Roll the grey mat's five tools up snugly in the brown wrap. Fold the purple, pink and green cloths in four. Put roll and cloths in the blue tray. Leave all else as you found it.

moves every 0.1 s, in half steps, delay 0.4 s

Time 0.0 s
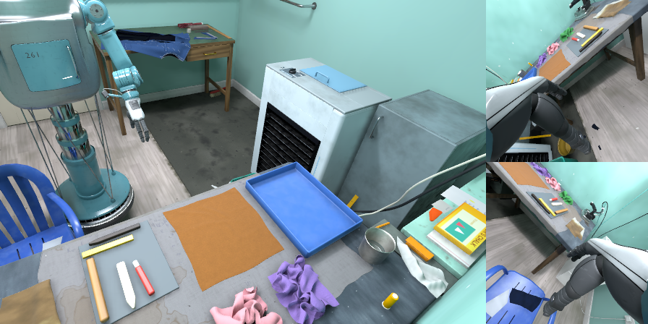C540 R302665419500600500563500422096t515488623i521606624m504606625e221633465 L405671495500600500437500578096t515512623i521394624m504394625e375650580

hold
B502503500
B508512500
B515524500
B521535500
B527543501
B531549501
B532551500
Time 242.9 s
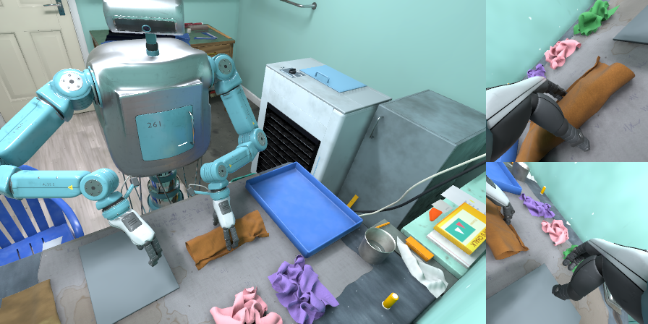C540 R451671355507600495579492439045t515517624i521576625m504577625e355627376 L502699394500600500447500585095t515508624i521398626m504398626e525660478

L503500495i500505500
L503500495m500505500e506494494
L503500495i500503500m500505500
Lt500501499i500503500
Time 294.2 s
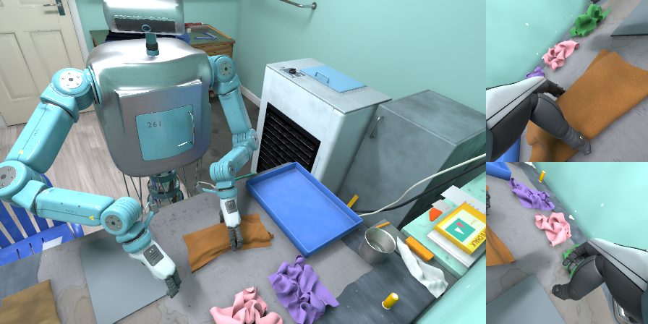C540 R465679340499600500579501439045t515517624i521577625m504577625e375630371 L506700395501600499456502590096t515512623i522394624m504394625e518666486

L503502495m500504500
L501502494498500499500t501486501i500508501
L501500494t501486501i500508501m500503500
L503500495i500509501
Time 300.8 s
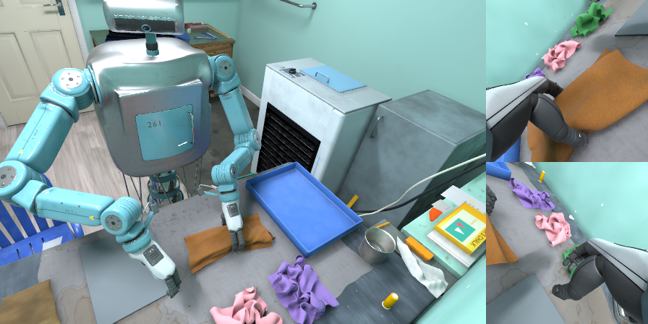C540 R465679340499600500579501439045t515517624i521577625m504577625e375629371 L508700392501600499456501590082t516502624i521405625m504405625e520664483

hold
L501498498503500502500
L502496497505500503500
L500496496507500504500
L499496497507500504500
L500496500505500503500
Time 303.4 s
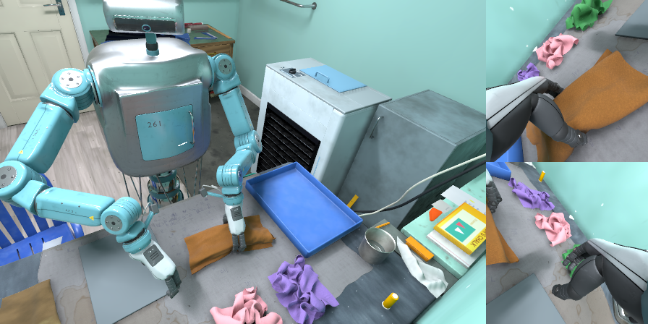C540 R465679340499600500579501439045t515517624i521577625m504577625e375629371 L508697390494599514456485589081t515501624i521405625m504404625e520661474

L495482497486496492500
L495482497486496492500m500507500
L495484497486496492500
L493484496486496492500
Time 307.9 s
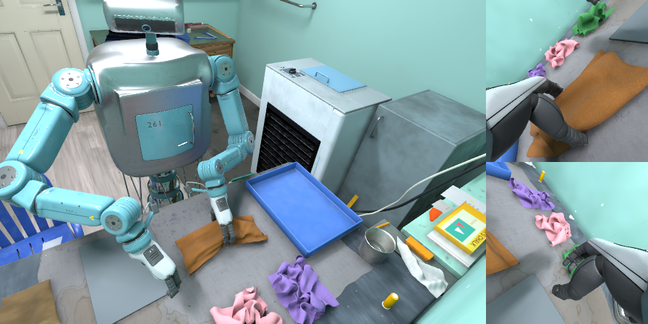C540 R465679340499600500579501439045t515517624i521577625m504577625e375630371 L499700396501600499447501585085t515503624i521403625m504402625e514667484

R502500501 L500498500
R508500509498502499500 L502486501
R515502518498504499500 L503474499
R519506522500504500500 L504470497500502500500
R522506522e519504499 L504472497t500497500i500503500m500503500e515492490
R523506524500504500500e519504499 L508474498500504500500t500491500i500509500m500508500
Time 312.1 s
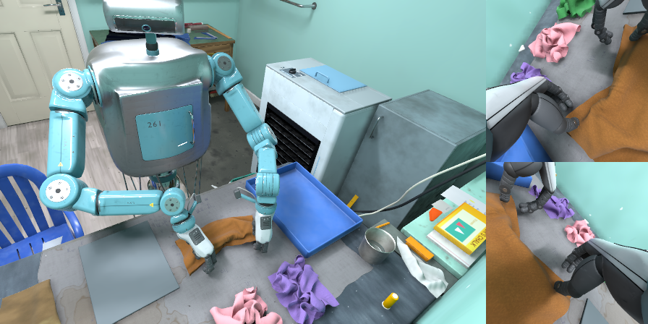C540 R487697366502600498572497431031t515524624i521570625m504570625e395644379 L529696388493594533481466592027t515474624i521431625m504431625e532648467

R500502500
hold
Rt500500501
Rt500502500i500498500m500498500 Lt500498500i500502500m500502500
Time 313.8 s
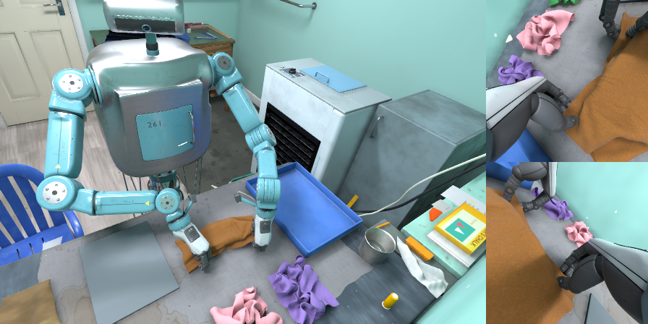C540 R485699368508599493572489431011t515534624i521560625m504560625e391647381 L529698391491590543482456588013t515468624i521441625m504440625e530647463

Rt500503500i500495500m500495500 Lt500494500i500506499m500505500
Rt500504500i500495500m500494500 Lt500494500i500505499m500505500
Rt500505500i500494499 Lt500492499m500505499
Rt500506500i500493498 Lt501487496i499509497m500504498
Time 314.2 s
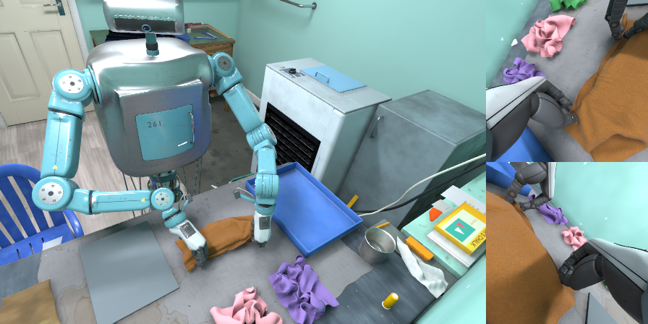C540 R484699369517597484570477433000t515540624i521555625m504553626e386650383 L528697392492592538481461590002t515464625i521447626m504447625e531648467

Rt500507499 Lt502478491i498516493m500507495
Rt501509497i499494498m500495498 Lt504470486i497521490m501510494
Rt502518493i498489496m501493496
Rt503526487i498483492m501490494
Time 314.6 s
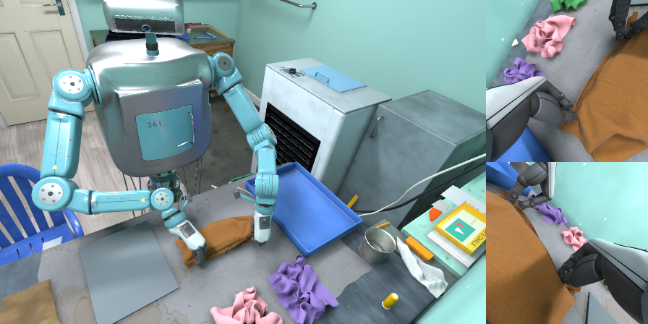C540 R484699369517597484570476433000t515541625i521552626m504549627e386650383 L529697392492592538481461590000t515462626i522449626m504451626e532649467

Rt504526487i498481491
hold
hold
hold
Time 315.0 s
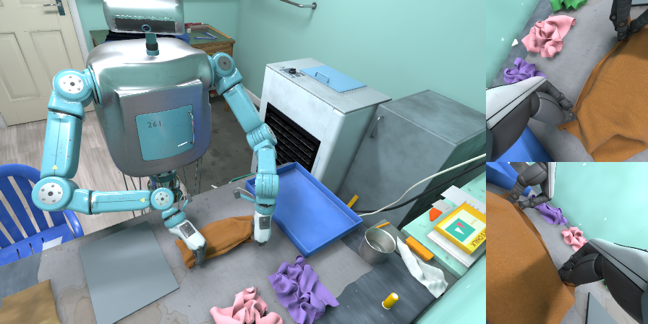C540 R484699369517597484570476433000t514544625i520551626m505547626e386650383 L529697392492592538481461590000t514460625i522450626m505451626e532649467

R502492501503502504500 L498492503496496500500
R502482501507504508500 L497484505489492499500
R502474501508506509500t504523489 L495478509486490497500
R502472501509506508500 L493476508484490496500
R502476501509504508500 L494478506487490495500
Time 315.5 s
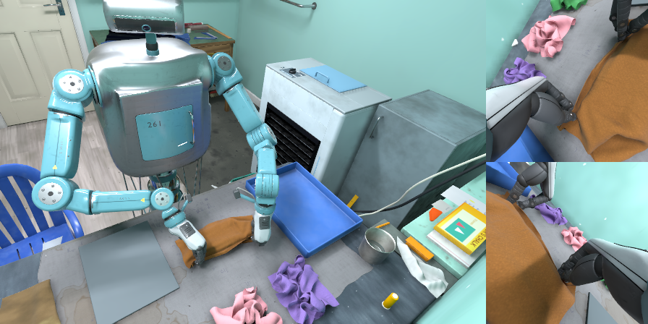C540 R484699369517597484570476433000t514546623i522550626m505547626e386650383 L528697392492592538481461590000t515460625i522450626m505451626e532649467

R503478499509504508500 L497480505489492496500m500509495
R502488501506502506500 L498488503
Rt501497501i499500500m500504500 L499496502497498501500
hold
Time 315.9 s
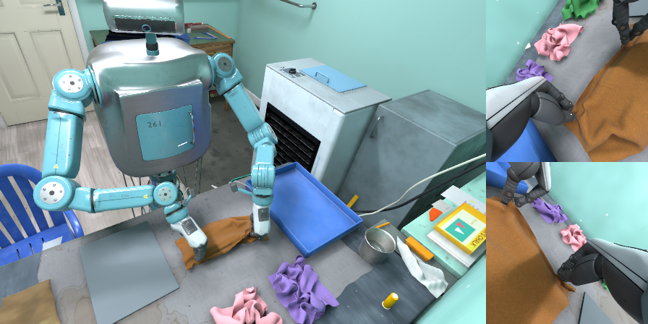C540 R484694370510599489568485429000t514546624i522550626m505546625e389648381 L527692393492596527473472592000t515460625i522450626m505451625e533651472

L500500500500500500500
Rt500503498i499496498
Rt500502499i499497499m499501500
hold
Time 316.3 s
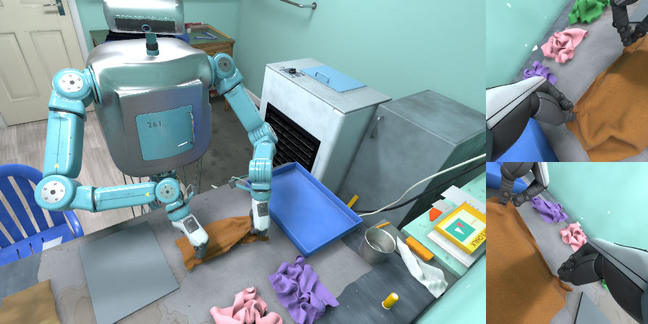C540 R484692370507599493568490427000t515544624i522552626m505548625e391646380 L527690393492597523470476592000t514460625i522450626m504451625e534652475

Rt500502499
Ri500497499
hold
hold
Rm501500500
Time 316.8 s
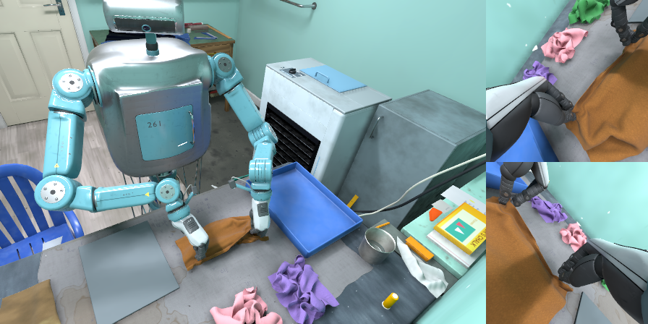C540 R484692370507599493568490427000t514544624i521552626m504550625e391646380 L527690393493597523470476592000t514460625i522450626m504451625e534652475

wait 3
R505494496504502505500t500501499i500499499m499501500 L499492502498498499500
R508490491508502509500t500493501i501506501m499508501 L499484506498496499500
R510486490510504510500t500483501i502519502m499518502 L500480509498496499500
R512486491512504511500t500479500i500519500m500519500 L498478508498496499500
R510486490512502511500i499514499 L498478508e510492503
R511486488511502509500 L498478508500496500500
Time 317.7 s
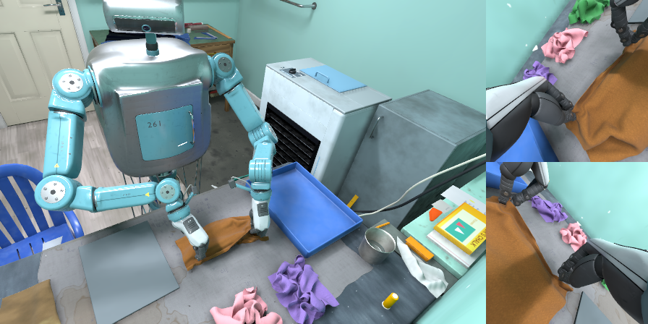C540 R484691370506600494568491427000t514543624i522552626m504550625e392646380 L527689393493597523470476592000t514460625i522450626m504451625e534652475

R511488488511504509500i499502499 L499478506498496499500
R510488490512504511500 L499478506498496499500
R510488490512502511500t501500501 L499478506497496501500
R509488492509502508500t501501501i499499500e525480493 L499482506
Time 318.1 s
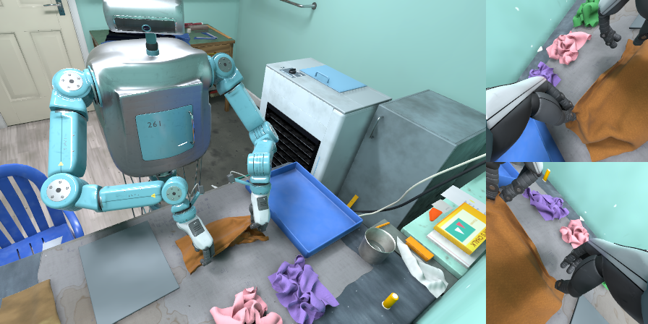C540 R486689368498600502566503425030t514524624i523570626m504569625e397642379 L527685395493597521467478592000t514460625i522450626m504451625e535651476

R505494496506502506500 L500488504500498500500
hold
hold
hold
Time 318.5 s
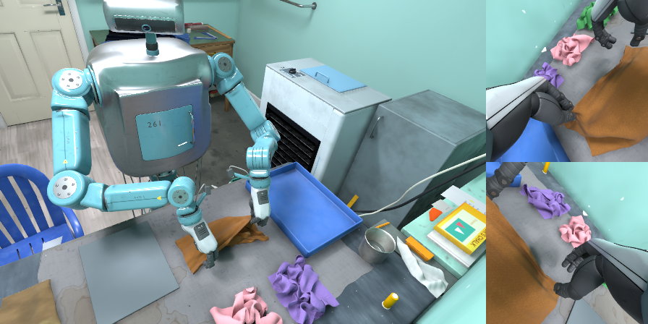C540 R488686366492599510564513424035t514521624i522572625m504571625e403639378 L526681396493598520464479591000t514460625i522450626m504451625e536651477

hold
R508504507504496497500t500502500i500498500m500498500
R515510513507494495500t500505499i500497499
R516514516510492494500t500502500i500499500
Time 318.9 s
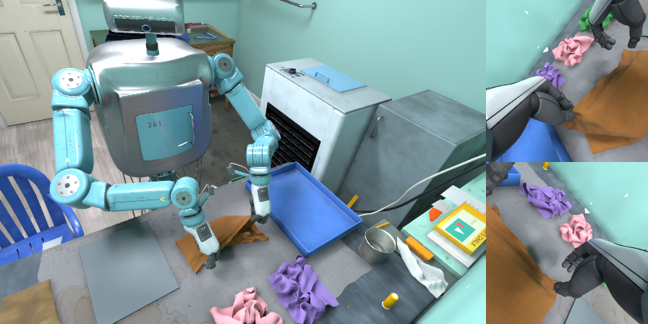C540 R489685365488598514563518424034t515522624i521571625m504571625e405637377 L526679397492598520463479591000t514460625i522450626m504451625e536650477

R515518518510494494500
R513522514510496494500
R513522514508496493500
R510522510507498492500
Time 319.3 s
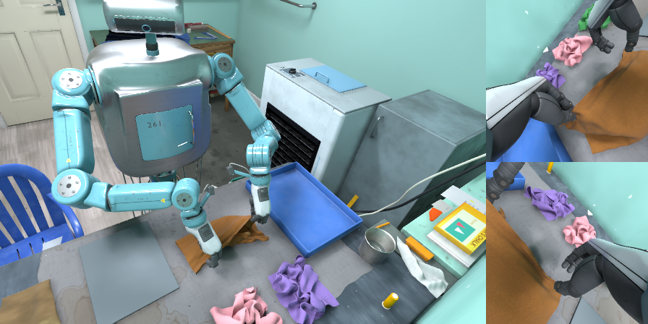C540 R490686367490598516565519426030t515524624i521569625m504570625e406638378 L526679397492598520463479591000t514460625i522450626m504451625e536650477

R506520506506500494500
R503518504506502494500
R503516504505502496500
R503518504504502497500
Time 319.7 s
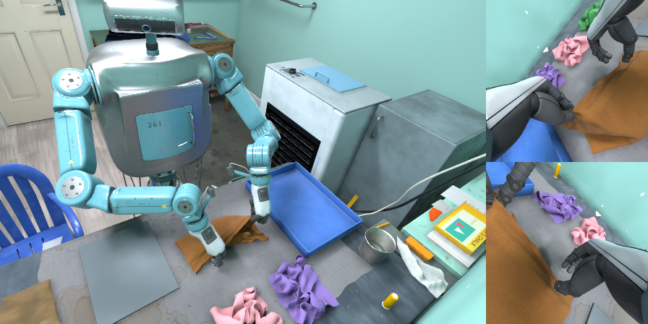C540 R494691371494597523569521431030t515525624i521570625m504569625e406640379 L526679397492598520463479591000t514460625i522450626m504451625e536650477

R503518502505500496500
R502518501
R500516500502502497500
hold
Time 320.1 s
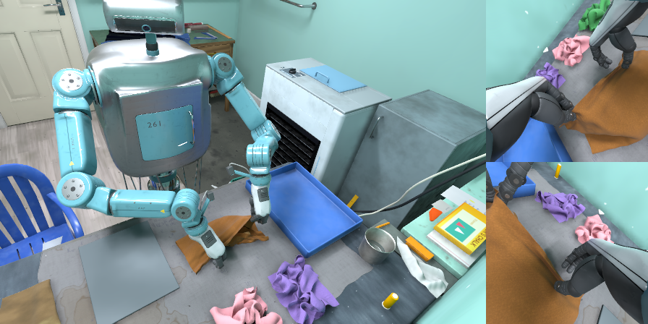C540 R495695372497596527569521431030t515525624i521570625m504569625e406643381 L526679397492598520463479591000t514460625i522450626m504451625e536650477

R500504500
hold
hold
hold
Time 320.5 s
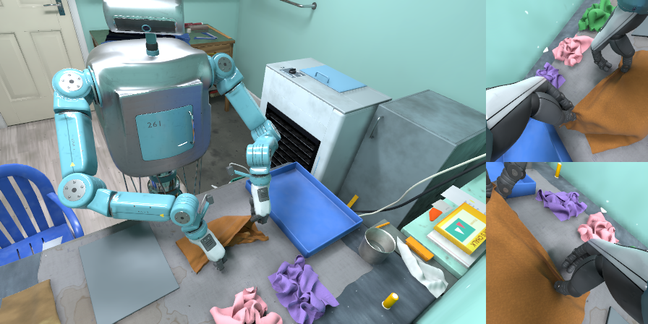C540 R495698372500596529569521431030t515525624i521570625m504569625e405644382 L526679397492598520463479591000t514460625i522450626m504451625e536650477

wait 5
R499500502t500502500i500498500m500498500
R496500503t500503500m500499500
R495502504t501511497i500492498m500496499
R494502506t500504500i500495500m500496500
R494502506t500502500m500496500
R495502504t499500501i500498501m500496501
R495502504t500502500i500496500m500496500
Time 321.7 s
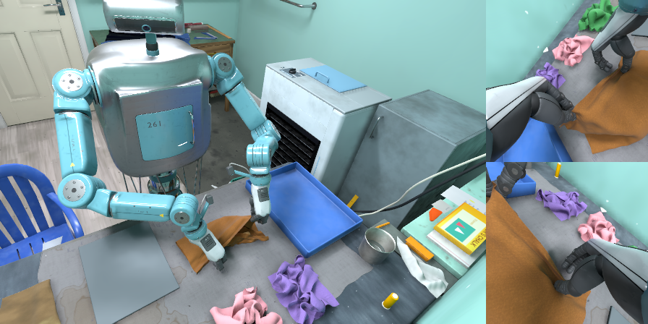C540 R495698372500596529569521431027t515526624i521568625m504568625e405645382 L526679397492598520463479591000t514460625i522450626m504451625e536650477

R494500506t500502501i500495500m500495500
R494500506t500503501i500495500m500495500
R495500504t500503500i500495500m500495500
R496500503t500504500i500494500m500495500
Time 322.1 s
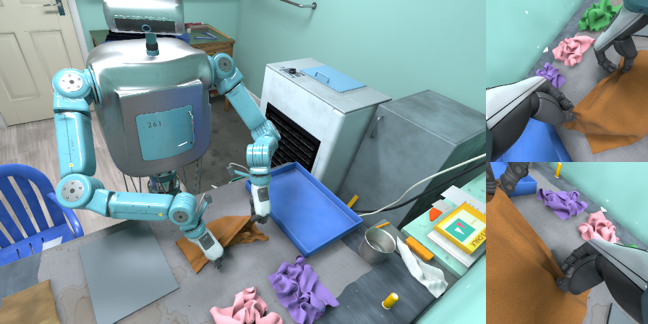C540 R494698373500596529569521431016t515532624i521563625m504563625e404645382 L526679397492598520463479591000t514460625i522450626m504451625e536650477

Rt500504500i500494500m500495500
Ri500494500m500495500
Rt500504500i500493499m500494500
Rt500505500m500494500
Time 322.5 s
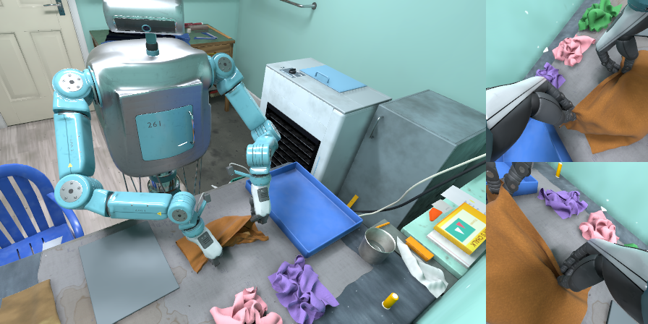C540 R493698374500596529569521431006t515536624i521557626m504557625e402646382 L526679397492598520463479591000t514460625i522450626m504451625e536650477

Rt500507499
Rt501510497i499492497m501496498
Rt502521492i498486494m501493496
Rt503530487i498480491m501490494
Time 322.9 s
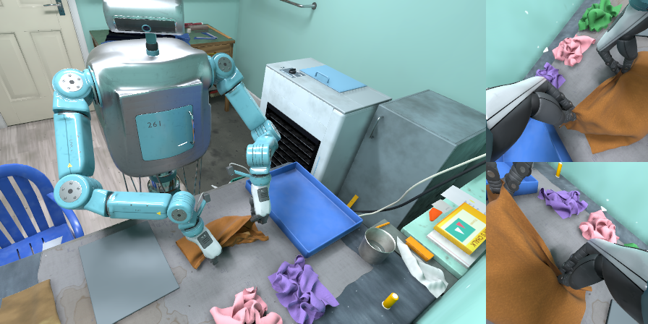C540 R493698374500596529569521431000t515538625i521552626m504551626e402646382 L526679397492598520463479591000t514460625i522450626m504451625e536650477

Rt504530486i499480490
Ri500480491
hold
hold
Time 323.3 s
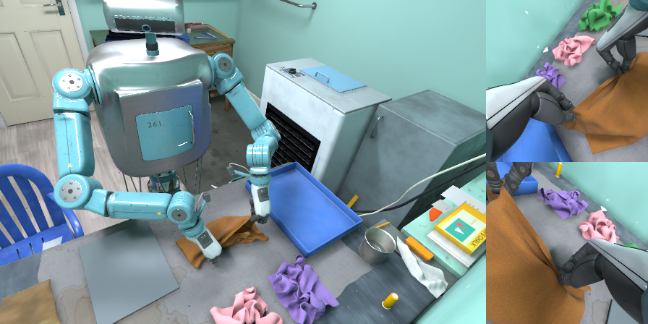C540 R493698374500596529569521431000t515538625i519550625m504548626e402646382 L526679397492598520463479591000t514460625i522450626m504451625e536650477

hold
hold
Rt504529487
R499494502
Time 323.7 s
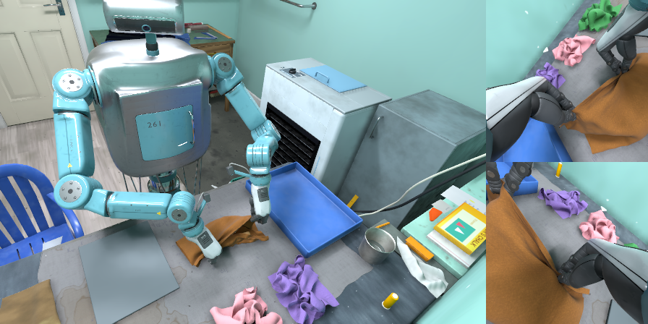C540 R493698374500596529569521431000t515539625i522550625m502547625e402646382 L526679397492598520463479591000t514460625i522450626m504451625e536650477

R497484501497500501500 L499500502498502499500
R496478500495498502500 L498498503
R495476502494498503500 L497498505
R494476503494498503500 L497498505498502499500
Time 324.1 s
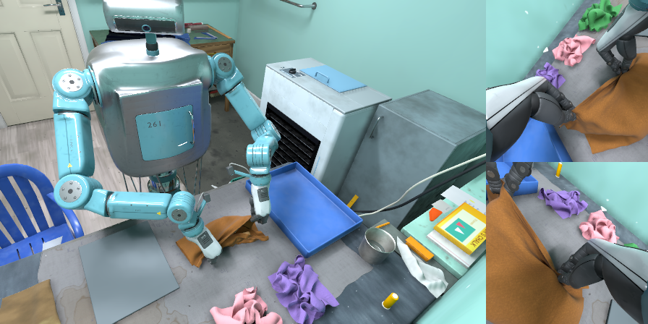C540 R493698374500596529569521431000t515540625i522550625m502547625e402646382 L526679397492598520463479591000t514460625i522450626m504451625e536650477

R495474504492498502500 L497498505
R494474506492498502500e497486489 L497496505498502499500
R492472507492500502500t504529487 L494496506498502499500
R491470508492500502500 L492496509496502500500
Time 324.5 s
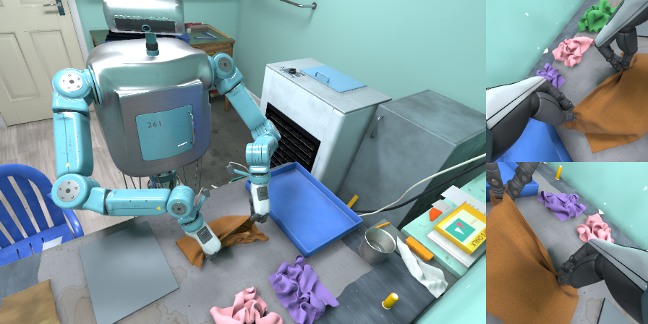C540 R492694375498597525569519431000t514540625i522549625m502547625e402645381 L526679397493598519464480591000t514460625i522450626m504451625e537651477

R490470513492498502500 L493496512494502499500
R489472515490498501500 L493494512494502499500
R487474515490498501500 L491494511495502497500
R487474515492500502500 L490494513495502497500
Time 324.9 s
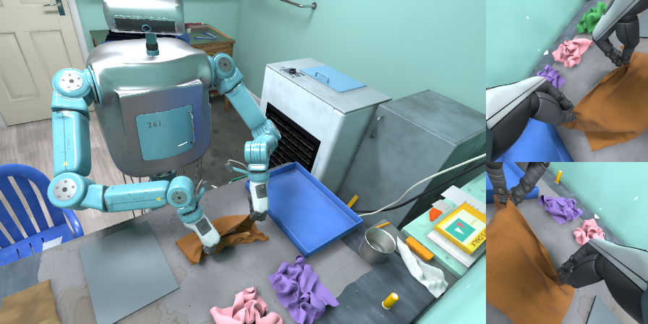C540 R490688376497598519570516430000t514540625i522549625m502547625e401642379 L525678399494598517465482592000t514460625i522450626m504451625e537651479

R487474518492500502500 L489494515492502498500
R486476520490500501500 L491492516492502498500
R486478520491498500500 L491494516492502498500
R489484515493498501500 L491494511
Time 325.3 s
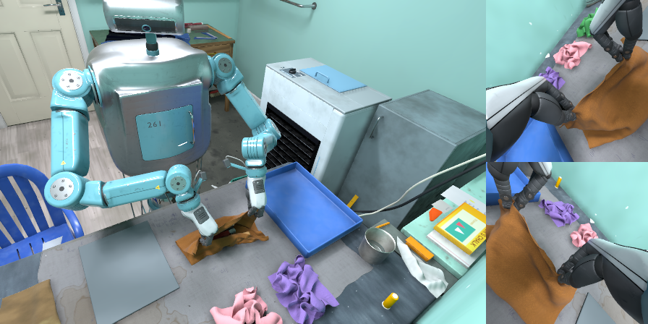C540 R487682379496599512570512430000t514540625i522549625m502547625e400641378 L523677401496599513467486593000t514460625i522450626m504451625e537652482

R495492509 L497498505498500499500
L500500500
hold
hold
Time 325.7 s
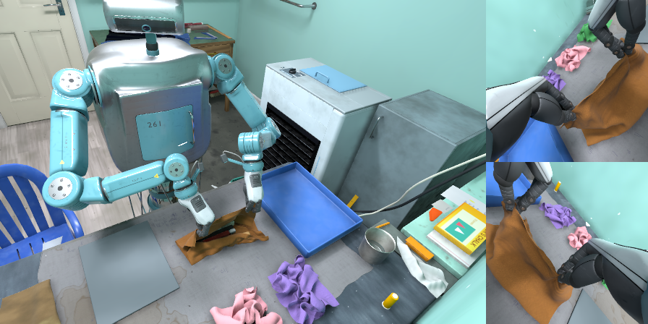C540 R485677382495600506571507430000t514540625i522549625m502547625e400640377 L521675404498600507468492594000t514460625i522450626m504451625e538653487

hold
hold
hold
hold
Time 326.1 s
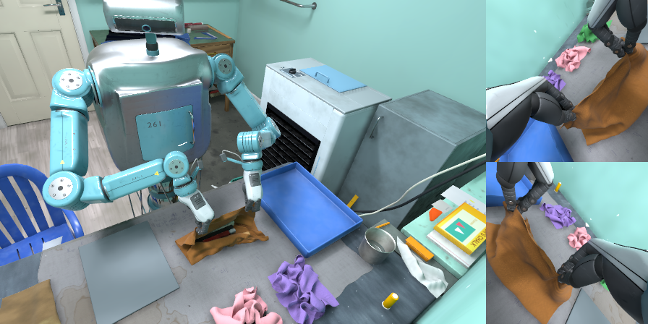C540 R484677383495600505571507430000t514540625i522549625m502547625e400640377 L521675404498600507467493594000t514460625i522450626m504451625e538653487

hold
R492492509499500497500 L494490510497500498500
R486484520496500495500 L488480521495500497500
R484480525494502494500 L484476528494500499500
R483482522496500495500 L483478527494500499500
R484484521496500495500 L484482525492500498500
R484486521496500495500 L485482523492500498500
